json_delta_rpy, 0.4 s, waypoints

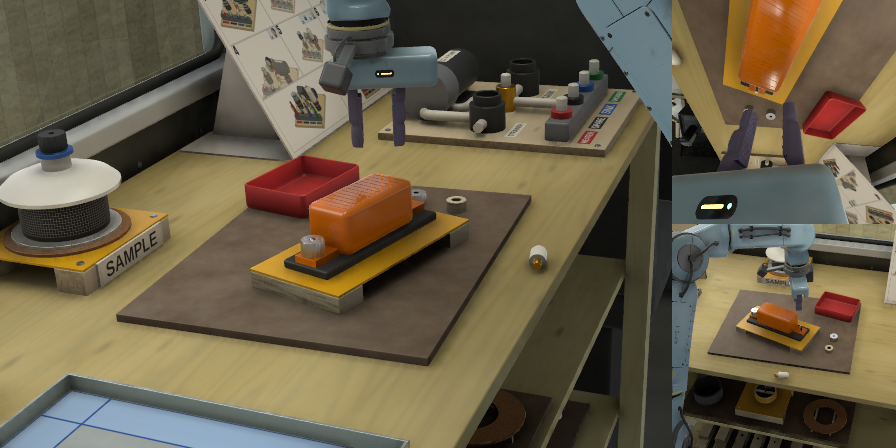R 551 -175 988, 1 0 -100, 93 38 0, 31. Camera 97 807 1331, 42 -83 -38, -90 -43 -6

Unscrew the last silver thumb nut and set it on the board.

{"arm": {"position": {"x": 8.1, "y": 84.0, "z": -5.0}, "rotation": {"roll": 0.5, "pitch": -0.2, "yaw": -36.1}}}
